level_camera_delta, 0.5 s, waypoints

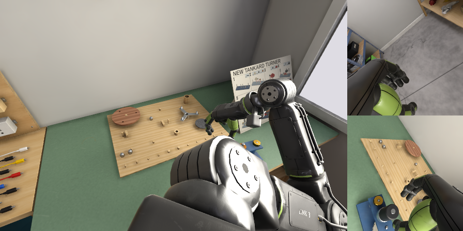R 153 413 395, 1 100 1, -82 0 57, 46, tips 15 16 124, 23 77 125, 6 77 126, -10 40 66, -22 39 60. L -375 310 -515, -1 100 0, 91 1 42, 41, tips 15 -19 124, 21 -75 125, 4 -75 125, -13 -75 121, -28 -76 109. Base. Head -70 40. Camera 595, 0 64 77, 100 0 0

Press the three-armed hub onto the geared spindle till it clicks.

R496503524497508502499t500501500i500500500m500500500r500500499l500500500 L500500500500500500499t500500500i500500500r500500500l500500500
